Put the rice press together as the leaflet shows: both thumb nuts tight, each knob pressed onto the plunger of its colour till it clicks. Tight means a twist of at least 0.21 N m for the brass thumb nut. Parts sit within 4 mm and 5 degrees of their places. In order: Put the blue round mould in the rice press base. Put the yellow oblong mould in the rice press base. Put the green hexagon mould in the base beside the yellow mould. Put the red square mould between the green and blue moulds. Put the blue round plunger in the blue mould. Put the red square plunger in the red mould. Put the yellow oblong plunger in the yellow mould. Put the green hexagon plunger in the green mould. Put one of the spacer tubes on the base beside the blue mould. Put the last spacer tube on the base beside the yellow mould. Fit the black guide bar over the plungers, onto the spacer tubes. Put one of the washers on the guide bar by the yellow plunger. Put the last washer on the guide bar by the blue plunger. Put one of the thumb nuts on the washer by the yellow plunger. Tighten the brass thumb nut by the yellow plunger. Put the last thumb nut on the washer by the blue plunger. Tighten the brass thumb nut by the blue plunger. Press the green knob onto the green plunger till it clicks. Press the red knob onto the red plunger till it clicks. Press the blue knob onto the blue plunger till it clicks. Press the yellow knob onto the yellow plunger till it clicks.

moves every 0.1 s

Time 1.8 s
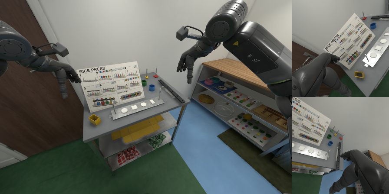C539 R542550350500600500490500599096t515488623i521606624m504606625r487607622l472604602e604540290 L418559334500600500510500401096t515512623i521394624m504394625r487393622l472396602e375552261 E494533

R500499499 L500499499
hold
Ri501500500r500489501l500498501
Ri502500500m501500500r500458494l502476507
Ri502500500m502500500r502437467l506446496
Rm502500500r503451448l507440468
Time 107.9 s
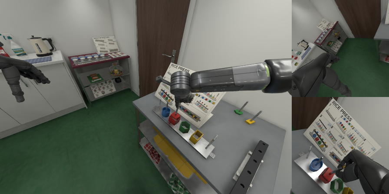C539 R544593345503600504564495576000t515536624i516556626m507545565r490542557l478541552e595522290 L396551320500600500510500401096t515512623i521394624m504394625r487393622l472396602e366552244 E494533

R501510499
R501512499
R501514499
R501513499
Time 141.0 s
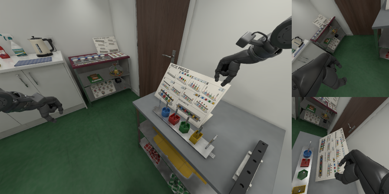C539 R579551340500600501490499599012t514528625i515566626m506543574r490541566l478539560e627535259 L395589320500600500510500401021t515478624i515429625m506457574r490460566l479461560e362561229 E494533

B500503496
B499507491
B499511486
B499515481
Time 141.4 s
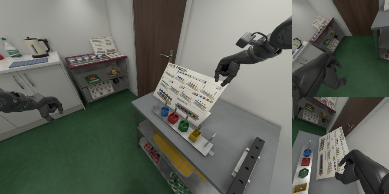C539 R579551339500600501490499599012t514528625i515566626m506543574r490541566l478539560e627535260 L395588320500600500510500401021t515478624i515429625m506457574r490460566l479461560e362561228 E494533

B499518477
B499521472
B498525467
B498528462
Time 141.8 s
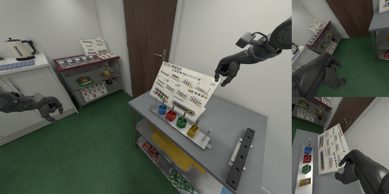C539 R579551339500600500490500599012t514528625i515566626m506543574r490541566l478539560e627535261 L395589320500600500510500401021t515478624i515429625m506457574r490460566l479461560e363561227 E494533

B498531459
B498535454
B498538450
B499542446
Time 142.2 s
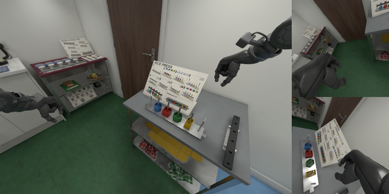C538 R579551339500600501490499599012t514528625i515566626m506543574r490541566l478539560e628535262 L395588320500600500510500401021t515478624i515429625m506457574r490460566l479461560e364561226 E494533

B499544444
L499500500 B498546440
B498549436
B499550434
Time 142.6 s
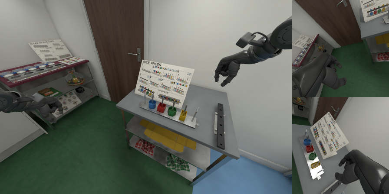C538 R579551339500600501490499599012t514528625i515566626m506543574r490541566l478539560e628535263 L395588320500600500510500401021t515478624i515429625m506457574r490460566l479461560e364561226 E494533

B499553431
B499556427
B498557425
B498559423
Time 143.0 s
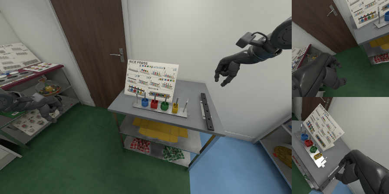C538 R579551339500600501490499599012t514528625i515566626m506543574r490541566l478539560e629535263 L396589320500600500510500401021t515478624i515429625m506457574r490460566l479461560e365561225 E494533

B499561420
B500562418
B499563417
B499564416
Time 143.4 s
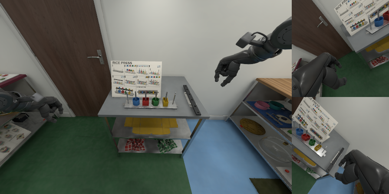C538 R579551339500600501490499599012t514528625i515566626m506543574r490541566l478539560e629535263 L396589320500600500510500401021t515478624i515429625m506457574r490460566l479461560e365561225 E494533

B499564417
B499566414
B499566414
B499566414
